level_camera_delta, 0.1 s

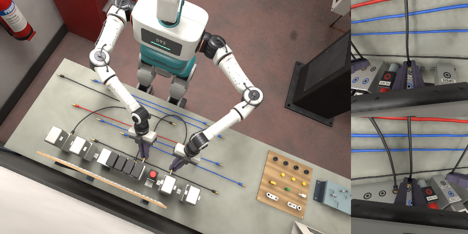R -19 1179 175, 9 82 -56, 87 -34 -35, 12. L 127 1180 114, -37 85 -38, 90 24 -36, 12. Base. Camera 1241, 11 94 31, 99 -12 0

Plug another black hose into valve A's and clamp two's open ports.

R498501499499500500488 L499500499500500500488
